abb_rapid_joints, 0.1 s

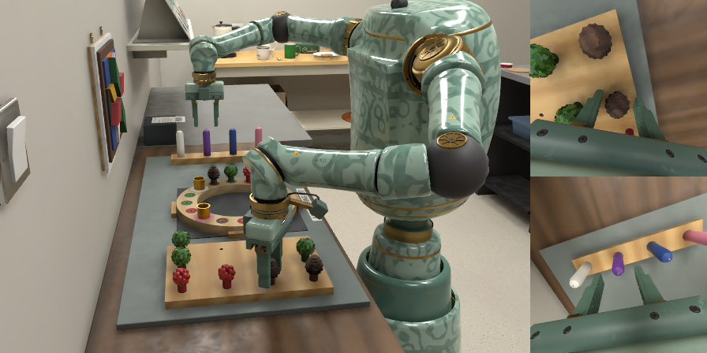R joints 105 61 -106 94 -116 95 99, 502 -374 137, 0 0 -100, -100 8 0, 48. L joints 58 67 -64 109 103 -101 -139, 428 358 51, -1 0 -100, 49 87 0, 48. Torso joints 307. Base. Camera 564 1165 557, -14 -92 -36, -99 16 0
T_ROB_R: MoveAbsJ [105.0,61.1,-106.5,94.3,-116.1,94.7,98.7], vmax, fine, tool0;
T_ROB_R: g_MoveTo 48.3;
T_ROB_L: MoveAbsJ [58.1,67.0,-64.4,109.2,103.5,-100.9,-138.7], vmax, fine, tool0;
T_ROB_L: g_MoveTo 48.1;
Set_torso [306.9];
Set_base [0.0,0.0,0.0];

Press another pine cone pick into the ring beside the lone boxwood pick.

T_ROB_L: MoveAbsJ [58.0,67.0,-64.5,109.4,103.1,-100.6,-138.6], vmax, fine, tool0;
Set_base [-0.1,-0.1,0.0];
